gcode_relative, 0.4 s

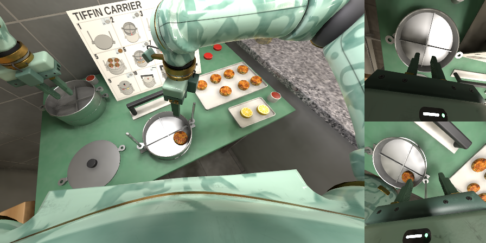R 387 -17 120, -1 0 -100, 93 -36 -1, 66. L 464 378 115, 0 0 -100, 37 -93 0, 29. Base. Camera 158 -5 435, 46 -4 -89, -8 -100 0

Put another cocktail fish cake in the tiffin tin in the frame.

T1 G91 G1 X78.4 Y-38.8 Z-11.0
